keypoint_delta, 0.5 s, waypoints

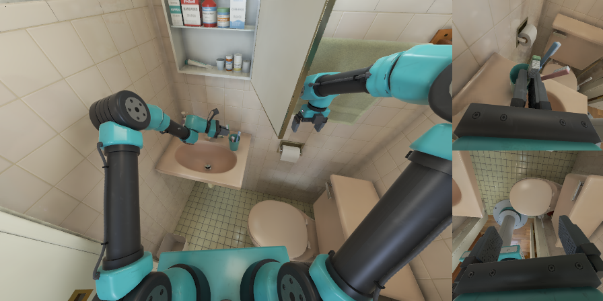R 354 431 521, 0 100 0, 100 0 4, 94. L 2 563 646, 93 36 8, 7 3 -100, 8. Camera 711, 0 75 67, 100 0 0

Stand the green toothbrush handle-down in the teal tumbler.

R500500500 L502516501502500472498498528
